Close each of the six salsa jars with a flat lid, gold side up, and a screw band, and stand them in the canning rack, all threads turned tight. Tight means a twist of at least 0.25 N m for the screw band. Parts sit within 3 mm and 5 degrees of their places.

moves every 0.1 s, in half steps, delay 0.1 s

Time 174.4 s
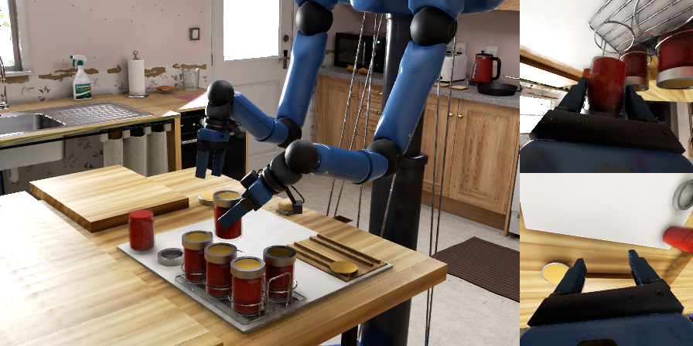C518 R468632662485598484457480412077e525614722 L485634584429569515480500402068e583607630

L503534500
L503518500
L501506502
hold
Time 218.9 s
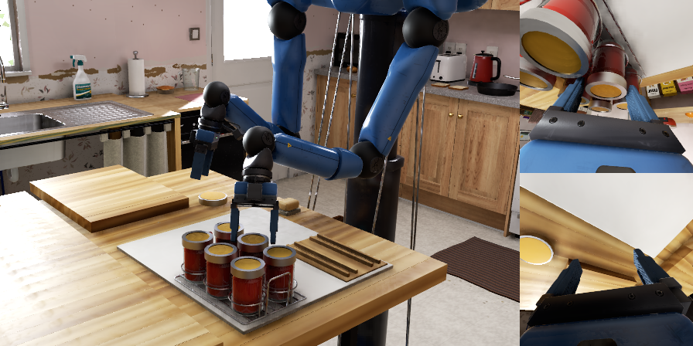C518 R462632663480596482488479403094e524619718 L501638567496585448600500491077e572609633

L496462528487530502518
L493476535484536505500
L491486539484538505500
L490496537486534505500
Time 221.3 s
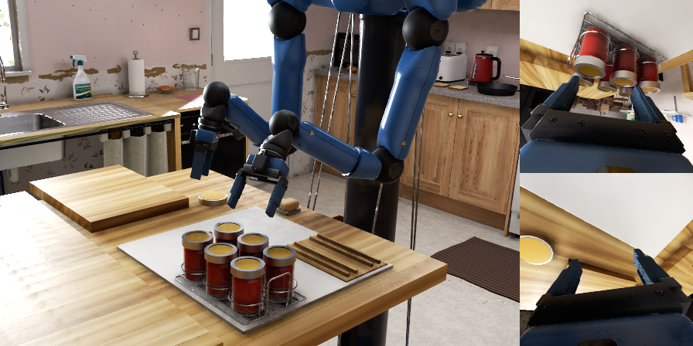C518 R462632663480596482488479403094e524619718 L499626586465573442586500449094e588616644

L520444530
L514454527
L511466519
L505480511
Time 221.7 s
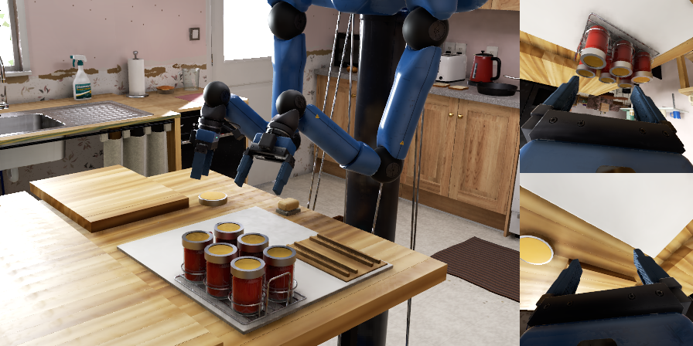C518 R462632663480596482488479403094e524619718 L503615592465573442586500449094e587616645

L502490503
hold
L500498500
hold
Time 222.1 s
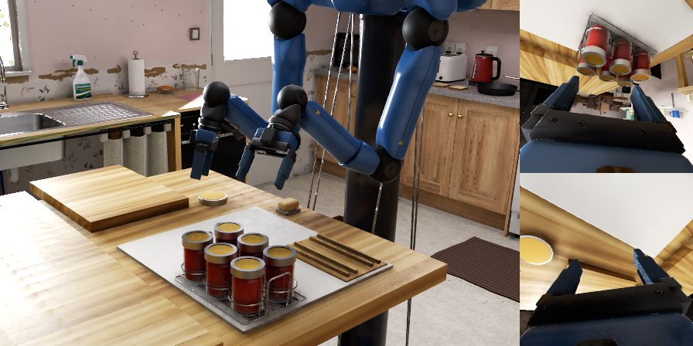C518 R462632663480596482488479403094e524619718 L503613593465573442586500449094e587616645

hold
hold
hold
hold
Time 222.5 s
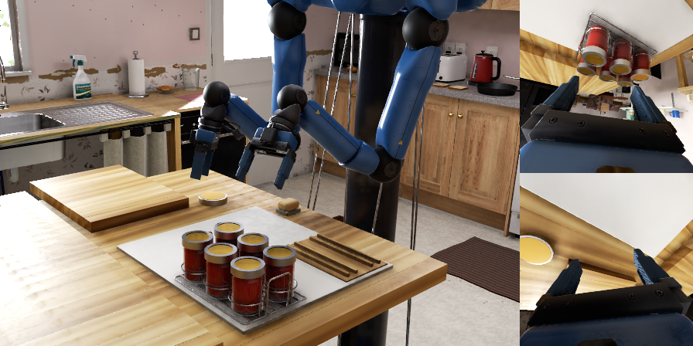C518 R462632663480596482488479403094e524619718 L503613593465573442586500449094e586616645

hold
hold
hold
hold
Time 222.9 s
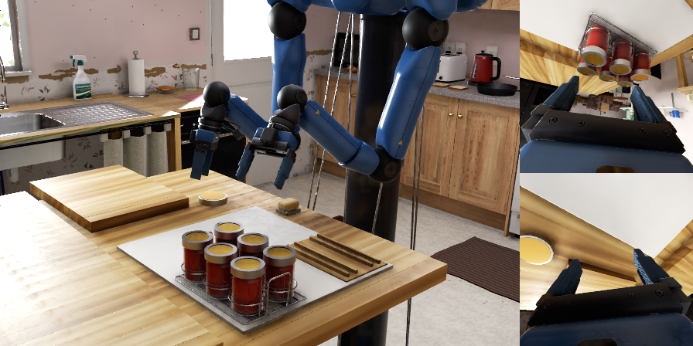C518 R462632663480596482488479403094e524619718 L503613593465573442586500449094e586616645

done
